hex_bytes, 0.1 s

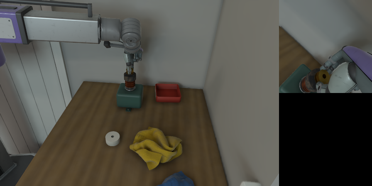R -38 416 782, 1 100 -1, 1 1 100, 25, tips 15 27 122, 24 67 123, 6 67 122, -8 28 64, -17 31 56. Camera 1353, 1 57 82, 100 -1 0

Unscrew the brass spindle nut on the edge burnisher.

8017FC80980E816587E5280080080080080080080080080080180D7F2800800800
